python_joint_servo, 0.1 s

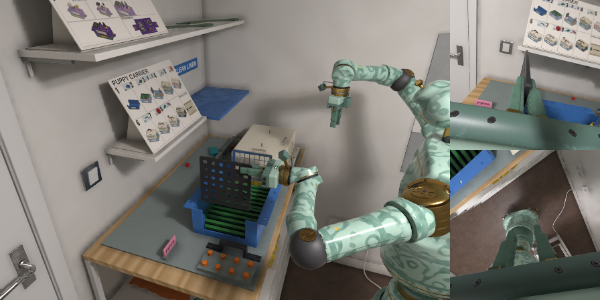R joints 135 36 -103 95 -99 121 -161, 440 -172 1258, 0 1 -100, -3 -100 -1, 29. L joints 79 55 -78 127 27 -107 120, 573 285 1206, 95 31 -2, 31 -95 0, 6. Torso joints 367. Base. Camera 68 1022 1728, 56 -70 -45, -79 -62 -1
right.servo_j([2.349, 0.624, -1.794, 1.666, -1.726, 2.104, -2.811])
right.gripper.move(0.029)
left.servo_j([1.373, 0.963, -1.357, 2.213, 0.469, -1.875, 2.091])
left.gripper.move(0.006)
torso.move(0.367)
base.move(0.000, 0.000, 0.000)

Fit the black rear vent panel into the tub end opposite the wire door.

right.servo_j([2.350, 0.624, -1.793, 1.666, -1.725, 2.105, -2.811])
left.servo_j([1.362, 0.958, -1.397, 2.199, 0.434, -1.872, 2.129])
left.gripper.move(0.000)
